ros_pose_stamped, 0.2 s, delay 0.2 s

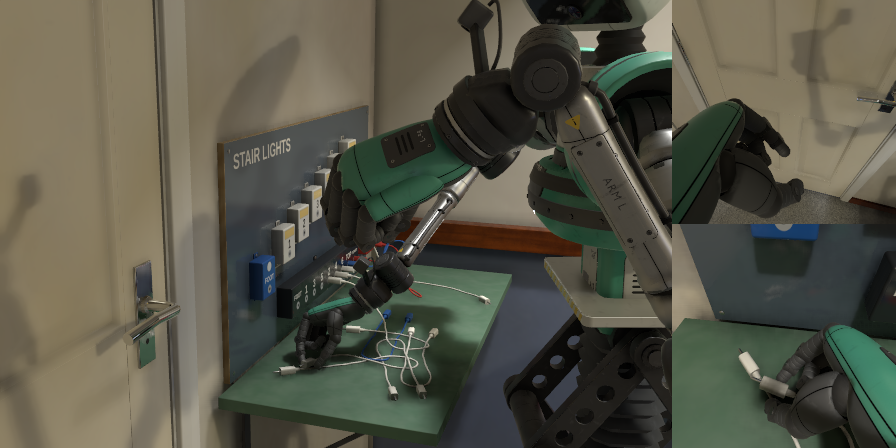R 452 -234 814, 24 53 -81, 91 -41 0, 8, tips 16 30 124, 15 63 125, 6 44 74, -10 40 66, -22 39 59. L 337 422 1219, 15 -56 -81, -96 -27 1, 14, tips 15 -26 124, 15 -67 125, 6 -43 74, -10 -41 66, -21 -39 60. Base. Camera 316 1119 1389, 7 -97 -23, -100 -7 1
right_pose: {position: {x: 0.4525, y: -0.2338, z: 0.8139}, orientation: {x: -0.798, y: -0.519, z: -0.258, w: 0.166}}
right_gripper: {position: 0.0083}
right_thumb: {thumb_x: 0.0161, thumb_y: 0.0300, thumb_z: 0.1240}
right_index: {index_x: 0.0155, index_y: 0.0631, index_z: 0.1250}
right_middle: {middle_x: 0.0063, middle_y: 0.0435, middle_z: 0.0743}
right_ring: {ring_x: -0.0100, ring_y: 0.0402, ring_z: 0.0661}
right_little: {little_x: -0.0216, little_y: 0.0393, little_z: 0.0594}
left_pose: {position: {x: 0.3373, y: 0.4223, z: 1.2189}, orientation: {x: 0.760, y: -0.573, z: 0.242, w: 0.188}}
left_gripper: {position: 0.0143}
left_thumb: {thumb_x: 0.0147, thumb_y: -0.0261, thumb_z: 0.1242}
left_index: {index_x: 0.0150, index_y: -0.0672, index_z: 0.1254}
left_middle: {middle_x: 0.0060, middle_y: -0.0434, middle_z: 0.0744}
left_ring: {ring_x: -0.0096, ring_y: -0.0405, ring_z: 0.0662}
left_little: {little_x: -0.0214, little_y: -0.0391, little_z: 0.0597}
base: {forward: 0.0000, left: 0.0000, turn_left: 0.000}

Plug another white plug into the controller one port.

right_pose: {position: {x: 0.4524, y: -0.2338, z: 0.8114}, orientation: {x: -0.798, y: -0.519, z: -0.257, w: 0.166}}
right_gripper: {position: 0.0000}
right_thumb: {thumb_x: 0.0163, thumb_y: 0.0442, thumb_z: 0.1200}
right_index: {index_x: 0.0176, index_y: 0.0500, index_z: 0.1209}
right_middle: {middle_x: 0.0063, middle_y: 0.0435, middle_z: 0.0713}
right_ring: {ring_x: -0.0100, ring_y: 0.0402, ring_z: 0.0631}
right_little: {little_x: -0.0206, little_y: 0.0393, little_z: 0.0574}
left_pose: {position: {x: 0.3377, y: 0.4224, z: 1.2186}, orientation: {x: 0.760, y: -0.573, z: 0.242, w: 0.188}}
left_gripper: {position: 0.0145}
left_thumb: {thumb_x: 0.0144, thumb_y: -0.0267, thumb_z: 0.1245}
left_index: {index_x: 0.0147, index_y: -0.0677, index_z: 0.1255}
left_middle: {middle_x: 0.0058, middle_y: -0.0434, middle_z: 0.0744}
left_ring: {ring_x: -0.0097, ring_y: -0.0408, ring_z: 0.0663}
left_little: {little_x: -0.0211, little_y: -0.0391, little_z: 0.0590}
base: {forward: -0.0001, left: 0.0000, turn_left: 0.000}
